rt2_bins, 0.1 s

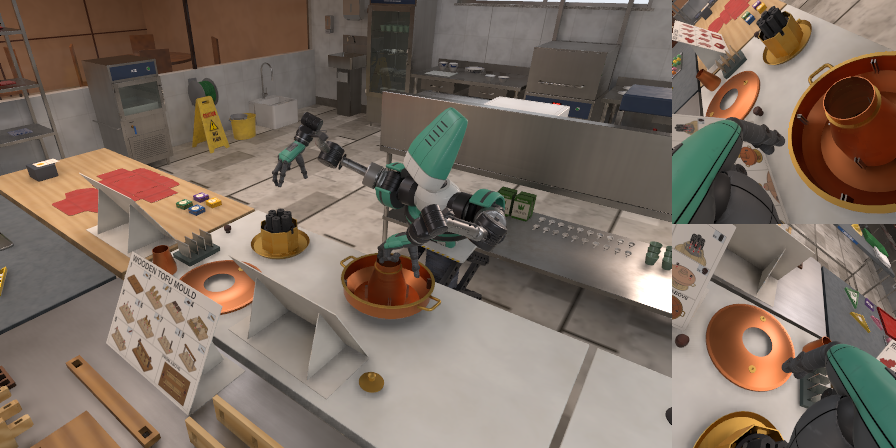R 542 -349 338, 1 0 -100, 98 -17 1, 96, tips 15 -12 123, 23 103 125, 6 106 125, -10 40 66, -21 39 60. L 624 206 256, -1 0 -100, 1 100 0, 96, tips 15 12 123, 23 -106 124, 6 -106 125, -10 -40 66, -22 -39 60. Base. Camera 1522 806 981, -63 -60 -48, -69 73 0

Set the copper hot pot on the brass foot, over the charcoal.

0 128 128 128 128 128 128 0 128 128 128 128 128 128 128 128 128 128 128 128 128 128 128 128 128 128 128 128 128 0 128 128 128 128 128 128 128 128 128 128 128 128 128 128 128 127 129 132
